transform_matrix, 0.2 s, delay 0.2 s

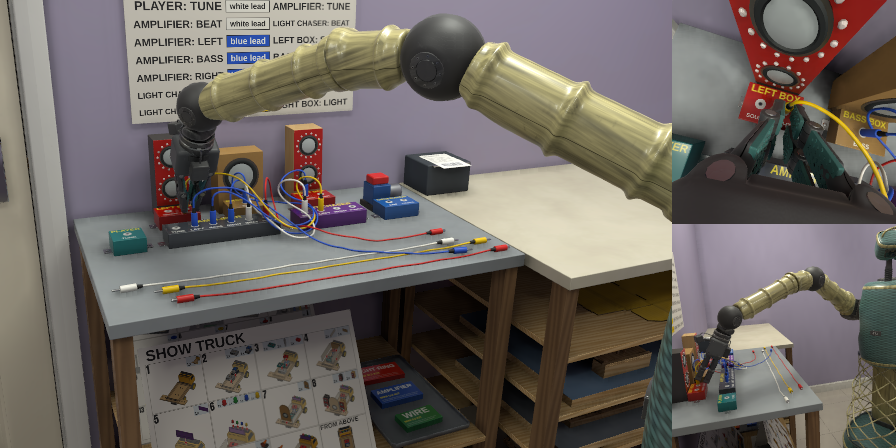R 1110 -229 62, 42 -24 -87, -52 -85 -2, 10. Base. Camera 131 739 503, 51 -79 -34, -83 -55 3
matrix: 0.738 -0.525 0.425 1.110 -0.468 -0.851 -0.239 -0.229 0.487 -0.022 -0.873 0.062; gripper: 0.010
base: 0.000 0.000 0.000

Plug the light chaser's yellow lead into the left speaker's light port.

matrix: 0.743 -0.527 0.412 1.110 -0.470 -0.850 -0.239 -0.228 0.476 -0.016 -0.879 0.053; gripper: 0.000
